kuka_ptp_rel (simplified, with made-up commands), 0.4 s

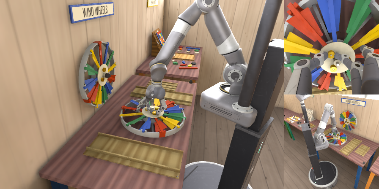R joints -18 27 25 128 -34 33 37, 379 271 881, 2 0 -100, 95 30 2, 18, tips 0 -23 174, 30 96 176, 0 18 177, -30 95 176. Torso joints 769. Base. Camera -291 1059 1520, 63 -63 -46, -70 -71 2

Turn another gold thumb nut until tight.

GRIP(18.6)
SET_thumb({thumb_x 0.0, thumb_y -27.8, thumb_z 11.3})
SET_middle({middle_x 0.0, middle_y 42.3, middle_z 23.1})
